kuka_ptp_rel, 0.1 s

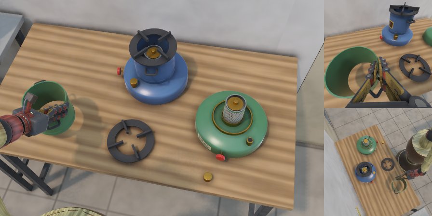R joints -54 -29 92 84 -85 40 -47, 456 284 166, 74 -8 -67, -10 -99 0, 4. Torso joints 246. Camera 54 -287 1151, 45 22 -86, 37 -93 -5

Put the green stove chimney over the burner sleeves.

PTP_REL {A1 3.19, A2 -2.69, A3 -1.56, A4 3.27, A5 -1.51, A6 -2.52, A7 -2.17}
GRIP(0.0)
